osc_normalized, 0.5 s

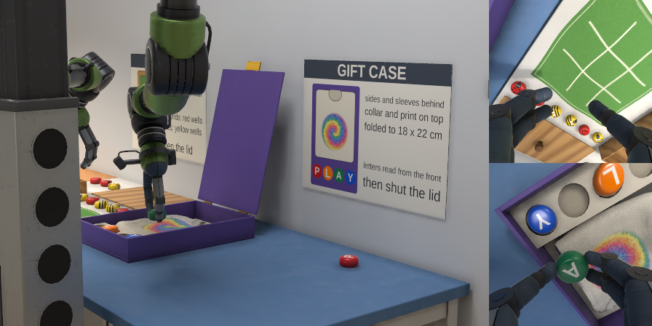R 289 79 89, 11 5 -99, 56 82 10, 31, tips 0 -24 145, 12 25 147, -12 24 146. L 342 433 156, 11 7 -99, -40 92 2, 43, tips 0 30 145, 12 -30 147, -12 -29 147. Base. Camera -824 -1128 454, 75 64 -16, 65 -76 0

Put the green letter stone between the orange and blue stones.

[-0.203, 0.220, -0.040, -0.016, 0.038, -0.188, 0.74, 0.000, 0.000, 0.000, 0.000, 0.000, 0.000, 0.000, 0.000, 0.000, 0.000, 0.002, -0.001, 0.000, 0.000, 0.000, 0.32, 0.000, 0.000, 0.000, 0.000, 0.000, 0.000, 0.000, 0.000, 0.000, 0.000, 0.000, 0.000]
